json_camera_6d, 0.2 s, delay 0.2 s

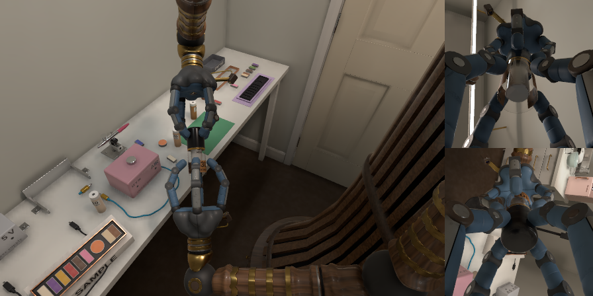R -71 -41 713, 7 98 -16, -73 -6 -68, 38, tips 0 -28 177, 29 0 178, 0 30 179, -29 0 178. L -66 46 702, -5 -99 15, -4 15 99, 49, tips 0 34 179, 35 0 179, 0 -34 179, -35 0 179. Base. Camera 1548, 3 -69 -72
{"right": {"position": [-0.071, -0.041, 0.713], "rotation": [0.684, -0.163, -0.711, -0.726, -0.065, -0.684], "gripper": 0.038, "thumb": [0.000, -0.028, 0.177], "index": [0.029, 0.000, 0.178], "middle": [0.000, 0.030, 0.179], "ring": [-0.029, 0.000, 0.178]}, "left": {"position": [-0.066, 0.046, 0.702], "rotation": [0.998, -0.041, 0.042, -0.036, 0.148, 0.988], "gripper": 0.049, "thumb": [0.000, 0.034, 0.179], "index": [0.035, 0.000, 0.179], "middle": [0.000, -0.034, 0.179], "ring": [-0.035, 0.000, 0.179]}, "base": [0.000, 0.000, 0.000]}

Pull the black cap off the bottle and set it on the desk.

{"right": {"position": [-0.071, -0.041, 0.713], "rotation": [0.684, -0.166, -0.710, -0.727, -0.067, -0.684], "gripper": 0.024, "thumb": [0.000, -0.002, 0.162], "index": [-0.011, 0.001, 0.151], "middle": [0.000, -0.012, 0.151], "ring": [0.012, 0.002, 0.151]}, "left": {"position": [-0.066, 0.046, 0.702], "rotation": [0.998, -0.041, 0.042, -0.036, 0.148, 0.988], "gripper": 0.044, "thumb": [0.000, 0.032, 0.179], "index": [0.032, 0.000, 0.179], "middle": [0.000, -0.033, 0.179], "ring": [-0.028, 0.000, 0.179]}, "base": [0.000, 0.000, 0.000]}
